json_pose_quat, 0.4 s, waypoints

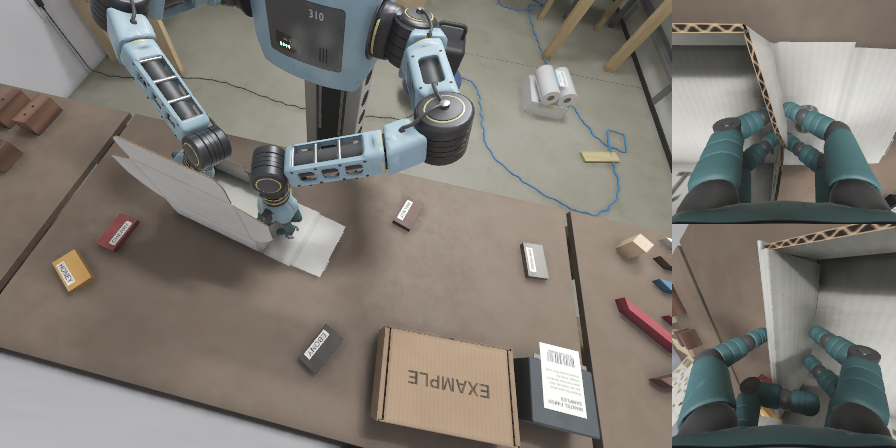R 480 -141 849, 3 -57 -82, 0 82 -57, 40, tips 19 -22 127, 19 34 131, -19 30 131, -19 20 80. L 471 121 821, 0 -1 -100, 0 100 -1, 0, tips 20 5 128, 19 -8 129, -19 -11 131, -19 4 128. Base. Camera 728 349 1489, -43 -15 -89, -43 90 6
{"right": {"position": [0.480, -0.141, 0.849], "rotation": [0.016, -0.002, 0.954, -0.301], "gripper": 0.040, "thumb": [0.019, -0.022, 0.127], "index": [0.019, 0.034, 0.131], "middle": [-0.019, 0.030, 0.131], "ring": [-0.019, 0.020, 0.080]}, "left": {"position": [0.471, 0.121, 0.821], "rotation": [0.000, 0.001, -1.000, 0.003], "gripper": 0.000, "thumb": [0.020, 0.005, 0.128], "index": [0.019, -0.008, 0.129], "middle": [-0.019, -0.011, 0.131], "ring": [-0.019, 0.004, 0.128]}, "base": [0.000, 0.000, 0.000]}

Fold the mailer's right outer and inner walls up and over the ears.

{"right": {"position": [0.479, -0.140, 0.851], "rotation": [0.001, -0.002, 0.958, -0.288], "gripper": 0.036, "index": [0.019, 0.031, 0.131], "ring": [-0.019, 0.021, 0.086]}, "left": {"position": [0.471, 0.120, 0.817], "rotation": [0.001, 0.001, -1.000, -0.001], "gripper": 0.002, "thumb": [0.020, 0.008, 0.128], "index": [0.019, -0.011, 0.129], "middle": [-0.019, -0.014, 0.131], "ring": [-0.019, 0.007, 0.128]}}
